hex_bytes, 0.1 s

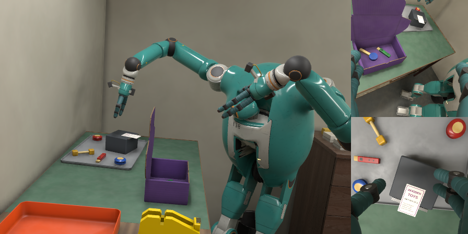R -240 367 1587, -25 97 -6, -1 6 100, 66, tips 0 -42 145, 12 41 146, -12 41 146. L 203 185 1106, -58 54 61, 50 -36 79, 126, tips 0 75 145, 12 -74 147, -12 -74 147. Base. Camera 548, 2 22 97, 100 -8 0

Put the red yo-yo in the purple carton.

8C28E18B179383B8AA7438007EF800800800800800800800800800800800800800000800800800800800800800800800800800800
